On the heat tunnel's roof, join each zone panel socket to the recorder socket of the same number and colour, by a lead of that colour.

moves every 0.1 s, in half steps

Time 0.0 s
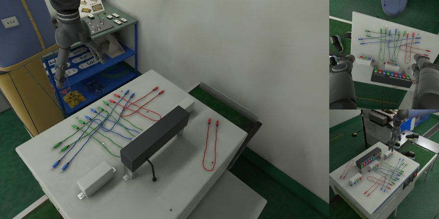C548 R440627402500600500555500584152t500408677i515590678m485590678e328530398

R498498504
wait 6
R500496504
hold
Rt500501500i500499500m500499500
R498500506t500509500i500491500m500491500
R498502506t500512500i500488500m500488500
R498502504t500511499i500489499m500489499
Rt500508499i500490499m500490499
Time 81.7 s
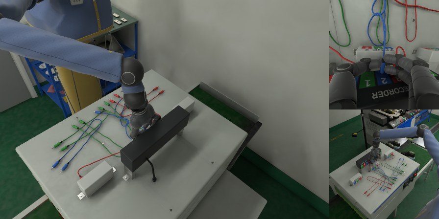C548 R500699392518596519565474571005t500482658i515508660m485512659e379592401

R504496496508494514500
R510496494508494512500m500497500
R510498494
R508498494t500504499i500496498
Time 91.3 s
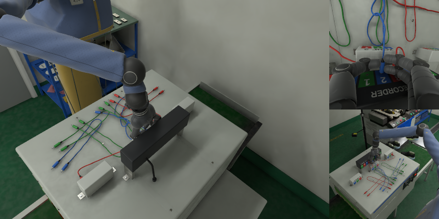C548 R500698392517596520565474571006t500480659i515508660m485510661e381589402

Rt500516491i500487493m500489493
Rt500521487i500483490m500484490
R502498500504496506500t500518489i500485491m500486491
R504496496506492510500t500515491i500486492m500488493
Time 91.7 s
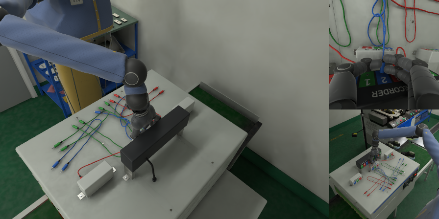C548 R500698391514596523564474572002t500484658i515506660m485510660e383589402

R508496494506494508500t500513493i500488493m500489494
R512496492502498504500t500511495i500490495m500491496
R512498490t500508496i500491496m500493497
R514498488t500506497i500493497m500494498
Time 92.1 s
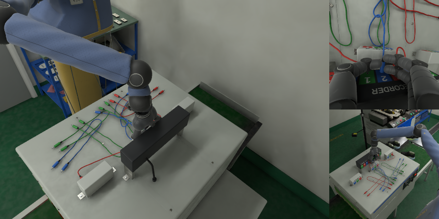C548 R500698391512596524563474573002t500483658i515506661m485510660e388588404

R516498486t500504498i500495497m500496498
R518500486
R518500486
R518500486
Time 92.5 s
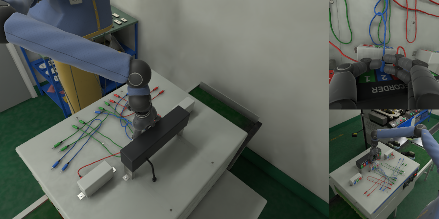C548 R501698390513596523562474574003t500483658i515507661m485510660e388589404

R504500500500500500500
Rt500506498i500493497m500495498
hold
R504500502
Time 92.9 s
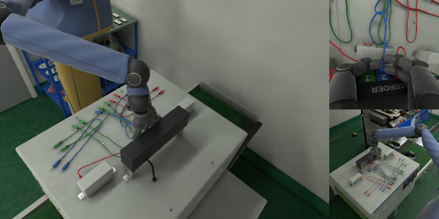C548 R501698390514596522560474575003t500483658i515507661m485509660e386588403

Rt500504499i500495498m500497499
Ri500494498
Ri500495498
hold
R502500502
hold
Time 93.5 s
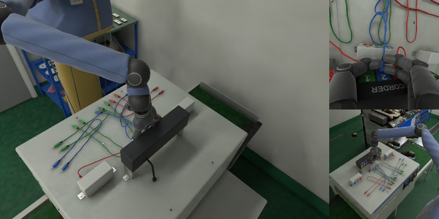C548 R501698390514596522561474575003t500483659i515507661m485509660e386588403

hold
R500500506
R498502506t500502499i500499498m500500499
R498502506t500500499i500507499m500505500
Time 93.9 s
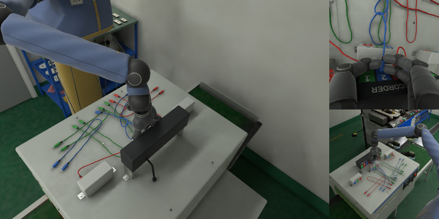C548 R501698390514596522561474575003t500483659i515507661m485509660e386588403

Rt500498500i500511499m500508500
R498502508500504500500i500511500m500508500
R500500508498506496500t500498501i500506500m500507501
R498500508498508492500m500507501
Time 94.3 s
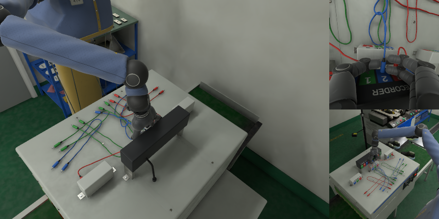C548 R500699390515596522562473574013t500481658i515518660m485515659e383589402

R496502508496510490500m500506502
R496502508496508492500m500505502
R498500506498504494500
hold
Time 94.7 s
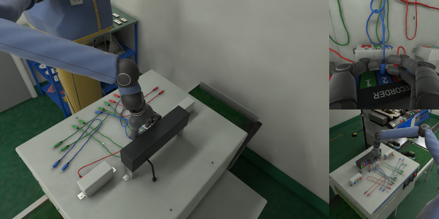C548 R500699391522596519564471571015t500480659i515518660m485518659e376591400

Rm500503503
hold
R500500506
Rt500505500i500496501m500499502
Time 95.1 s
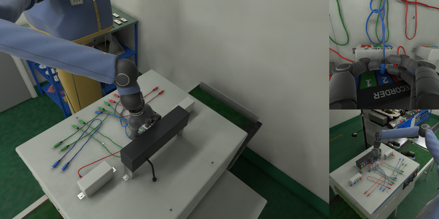C548 R500699391523595519564470571015t500480659i515518660m485518660e375592400

Rm500496501
Rt500500499i500495500m500496500
Rt500498500i500494500m500495500
Rt500498500i500494500m500495500
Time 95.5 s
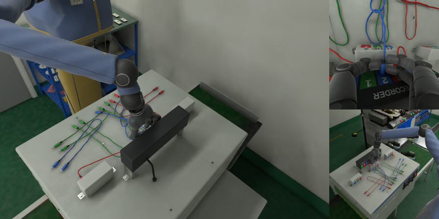C548 R500699391523595519564470571009t500481659i515512660m485514660e375592400

Ri500495500m500495500
Ri500494499m500495500
Ri500494499m500501500
Ri500494499
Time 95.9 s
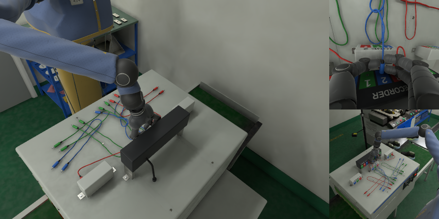C548 R500699391523595519564471571007t500480659i515507661m485512660e375592400

Rt500510496i500494496m500494497
Rt500517491i500489492m500488494
Rt500522487i500485489m500483491
Rt500521487i500484489
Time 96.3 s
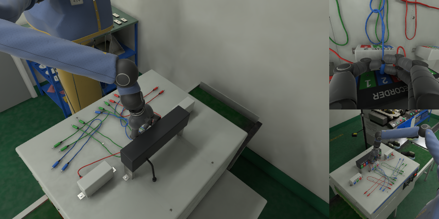C548 R500699391523595519564471571003t500483658i515507660m485510659e375592400

Rm500484491
hold
hold
Rm500483491
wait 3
R500500500500500504500
R502498496504498506500
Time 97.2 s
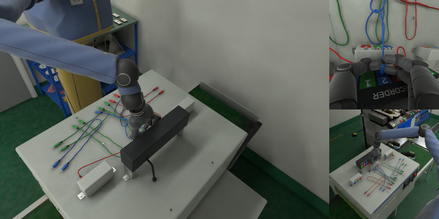C548 R500699391522596520564471571003t500483658i515507660m485510659e376591400

R506498494504496506500
R510498492
R510498490
R510498490
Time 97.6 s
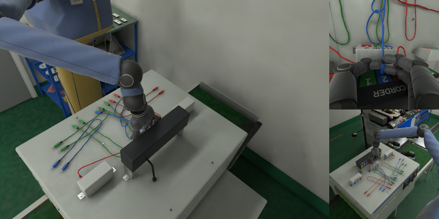C548 R500699391520596521563471572003t500483659i515507660m485511660e379591401

R512498488
R514498488
R512498490
R508498492
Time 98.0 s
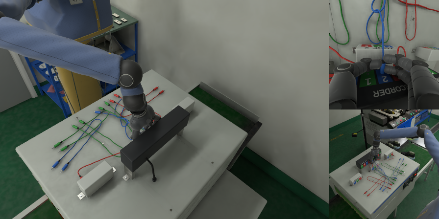C548 R501699391520596521563471572003t500483659i515507660m485510659e380592401

R504498496
R502498498
R500498500
R500498502
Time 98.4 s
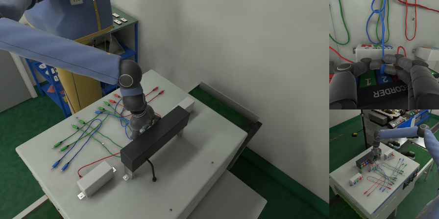C548 R500699391520596521563471572003t500483659i515507660m485510659e379592401

hold
hold
R500498502t500517489i500486491m500486492
R498498504t500506495i500500496m500499497
Rt500492501i500514499m500513500
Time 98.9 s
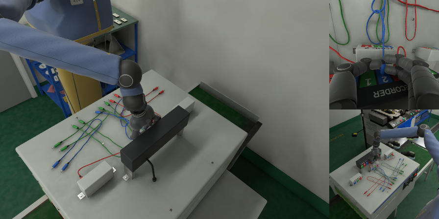C548 R500699391520596521563471572004t500483658i515508660m485511659e378591401

Rt500487501i500520500m500515501
R498496504500500502500t500485501i500521500m500518501
R498492506t500492500i500512501m500516502
R498480508i500504500m500513501
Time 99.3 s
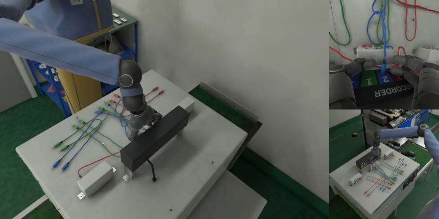C548 R500699391519596522564471571036t500469659i515529660m485527659e378591401

R492466512500496502500m500510502
R471460525496472502500t500501500m500502501e502460508
R451462539494444504500m500496500e504446512
R443476548492424504500m500494500e512450514
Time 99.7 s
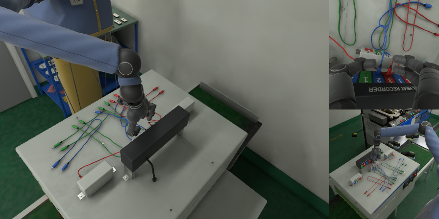C548 R493691396512597523543474587038t500470659i515529660m485532660e377583402

R443494546490414504500m500495500e524456515
R449504539488410504500e528458517
R453506537488408504500e529456519
R455510537488408502500e520458517
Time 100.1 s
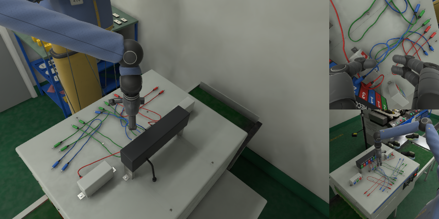C548 R482693404497599517481483597036t500470659i515529660m485529660e380573405

R457508535490410498500e510464514
R457508535490408496500e498464512
R457508533490410494500e490468510
R459508533492410494500e472498495
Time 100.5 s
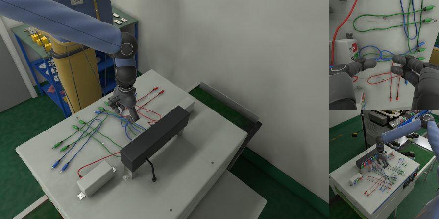C548 R472695410493600506425491566036t500470659i515529660m485529660e378565408

R459508533494410492500e458512487
R457510531496410490500e446520483
R457508529498410490500e435526482
R457510531500410490500
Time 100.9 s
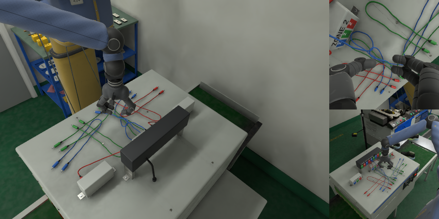C548 R463698415499600500400499505036t500470659i515529660m485529660e367567405

R457510533500410490500
R455508533502410488500e422538484
R455510533504410490500e418548482
R451514531508410492500e424536488
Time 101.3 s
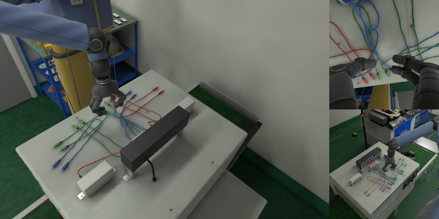C548 R454701422506600503418507443036t500470659i515529660m485529660e351573402

R449514535508410492500e432528494
R447518537510414494500e432546490
R445526539510418496500
R451534535508438498500
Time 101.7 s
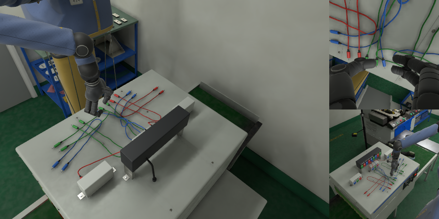C548 R443706429506599513466515407036t500470659i515529660m485529660e339580401

R461536531504462498500
R475530521502484500500
R488522510
R498512504
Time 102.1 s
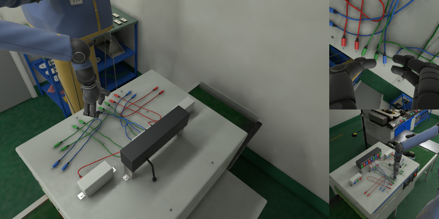C548 R438712432505599515477516404036t500470659i515529660m485529660e336584400

hold
hold
R500498502
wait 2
R502500504500498500500t500503500i500496500m500496500
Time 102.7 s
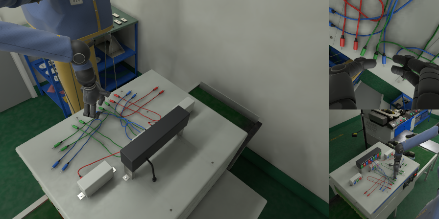C548 R438713432505599515476516404036t500470659i515529660m485529660e336585400

R502504506t500511500i500488500m500488500
R502508506500498500500i500488500m500488500
R502512506500498502500t500509500i500490500m500494500
R500514506500498502500t500505500m500495500
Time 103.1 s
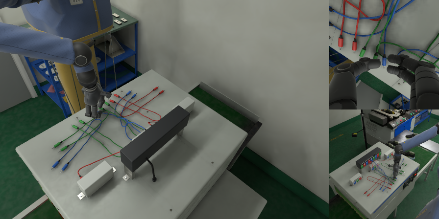C548 R439715432504599516478516404015t500480659i515517660m485518660e338586400

R500516504500498500500t500499498i500497498m500496498
R500514504500498500500t500499500i500499500m500497500
R500514504t500501499i500497499m500497499
R500514504t500509496i500493497m500493497
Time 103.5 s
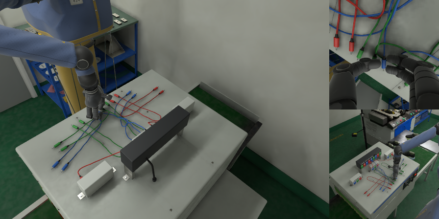C548 R439719433503599516479516404009t500482658i515514659m485514659e339587399

R500514504t500502500i500499500m500499500
R500508502i500502501m500502501
R500504502t500497503
R498504498498500500500t500498503
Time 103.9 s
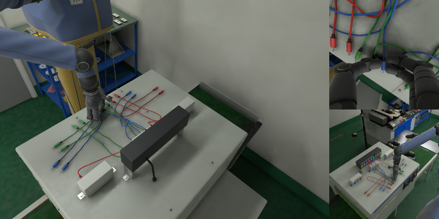C548 R439721433503599516479516404008t500484658i515514659m485514660e340589399

R498502492496500500500i500501501e498498500
R498498484492500500500e502492502
R495498478488500502500t500501500e502496500
R493502476486500504500e506512498
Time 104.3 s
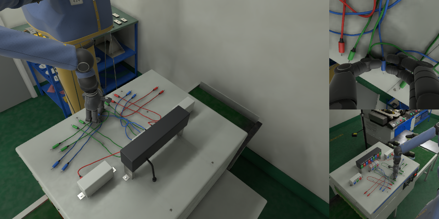C548 R438721428502599510479510403009t500483659i515514660m485514660e340588399

R493504478484500504500e506524496
R496504482484500502500e502522496
R496504488488500502500e506510498
Ri500501500
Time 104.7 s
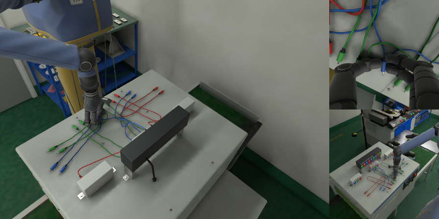C548 R437722424500600501479501402008t500484658i515514660m485515660e342590399

R500500500
R500500502498500500500
hold
hold
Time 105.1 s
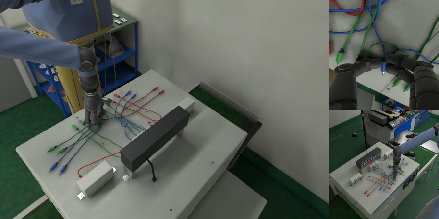C548 R437722424500600500479500402008t500484658i515514660m485515660e342590399

Ri500497501
Ri500496500
Ri500495500
Ri500495500
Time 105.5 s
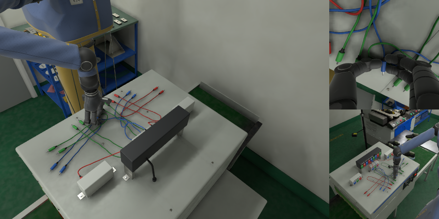C548 R437722424500600500479500402007t500484658i515511660m485515660e342590399

Ri500495500
Rt500503499i500498499m500498499
Rm500497499
hold
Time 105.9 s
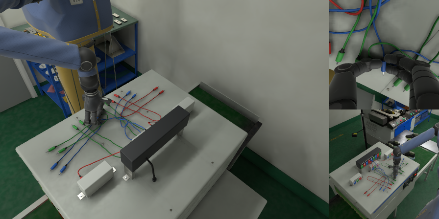C548 R437722424500600500479500402005t500484658i515509660m485514660e342590399

Rt500503499i500498499
Rt500504499m500497499
Ri500497499
hold
Rt500505498i500496498m500496498
R498498504
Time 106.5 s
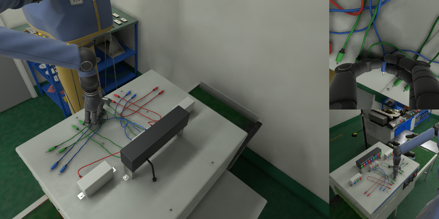C548 R437722424500600500479500402005t500485658i515510660m485514660e342590399

R498484504
R504466504500506500500t500506497i500495498m500495498
R520452501500530500500
R538448499500556500500t500507496i500494497m500494497
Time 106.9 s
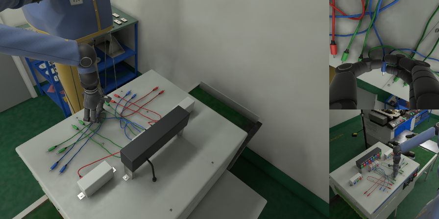C548 R438717424500600500471500404004t500485658i515509660m485514660e342588399

R550458499500578500500e534488501
R552474497500588500500e542494501
R550486497500592500500t500508496i500493497m500493497e540504499
R544490497500592500500e538510499
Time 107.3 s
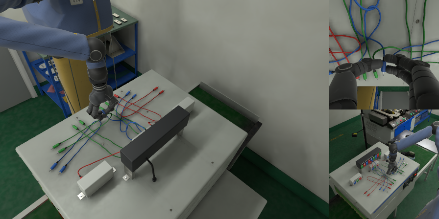C548 R449711422500600500422500438004t500485658i515509660m485514660e350586399

R542492499500592500500t500509495i500492496m500492496e532514497
R540494499498592500500e532516497
R538496499498590500500t500510494i500491495m500491496e530516497
R538496499498590498500e530516499
